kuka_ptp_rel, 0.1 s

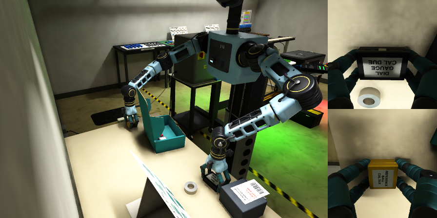R joints 66 16 -95 40 84 -65 -76, 578 -184 17, 0 0 -100, -22 98 0, 38, tips 19 -26 130, 19 28 131, -19 27 131, -19 -27 130. L joints 55 81 -97 106 69 -52 -43, 339 398 18, 0 0 -100, -24 97 0, 73, tips 19 44 131, 19 -45 132, -19 -45 132, -19 44 131. Torso joints 843. Base. Camera 748 928 689, -29 -84 -46, -94 33 -1

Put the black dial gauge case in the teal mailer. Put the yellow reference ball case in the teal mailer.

R: PTP_REL {A1 0.78, A2 1.22, A3 0.03, A4 2.38, A5 -0.22, A6 -0.74, A7 1.11}
R: GRIP(22.7)
L: PTP_REL {A1 0.50, A2 0.99, A3 0.47, A4 1.21, A5 0.33, A6 -0.94, A7 -0.14}
L: GRIP(57.8)
